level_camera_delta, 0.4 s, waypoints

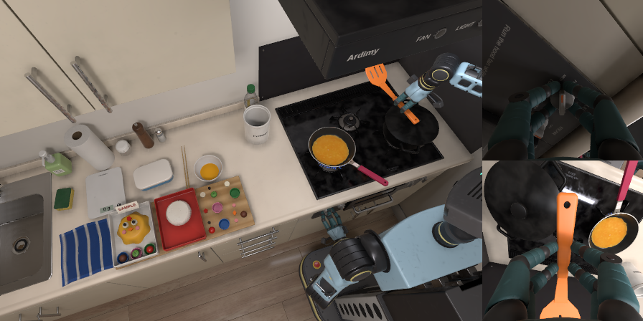R 573 912 682, -9 99 13, -83 0 -56, 15, tips 19 -13 130, 19 18 131, -19 15 131, -19 -14 131. L 336 1327 387, -30 1 95, -62 -76 -19, 3, tips 19 8 129, 19 -11 130, -19 -17 131, -19 16 131. Base. Camera 2061, -5 89 45, 100 5 0

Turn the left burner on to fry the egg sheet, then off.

R501500500500500500485t500525487i501459474m501456463r501541470 L501497500501500500497t498495498i505524486m505526487r505478490 B500500500
